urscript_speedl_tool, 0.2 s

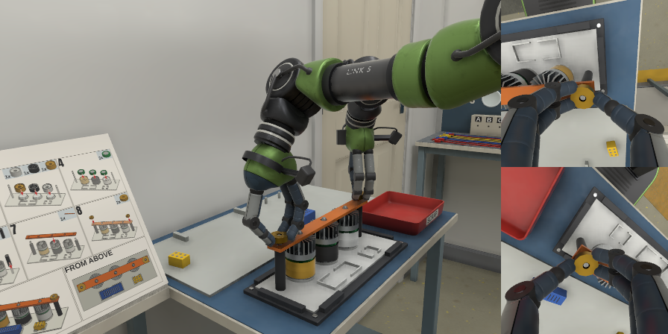R 221 269 835, 0 99 -11, -1 -11 -99, 18, tips 0 -18 144, 12 17 146, -12 18 146. L 35 269 625, 9 99 6, -80 11 -59, 18, tips 0 18 144, 12 -17 146, -12 -17 146. Base. Camera 375, -1 24 97, 100 4 0

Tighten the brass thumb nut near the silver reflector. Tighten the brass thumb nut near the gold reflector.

speedl(in_tool([0.004, 0.006, -0.003, -0.02, -0.22, 1.99]), a=5) # right
rq_move(248) # right
set_thumb([0.000, 0.010, -0.010]) # right
set_index([0.000, -0.010, -0.005]) # right
set_middle([0.000, -0.010, -0.010]) # right
speedl(in_tool([-0.005, -0.002, -0.005, 0.01, 0.21, 2.00]), a=5) # left
rq_move(249) # left
set_thumb([0.000, 0.000, 0.000]) # left
set_index([0.000, 0.000, 0.000]) # left
set_middle([0.000, 0.000, 0.000]) # left
set_base([0.000, 0.000, 0.00])
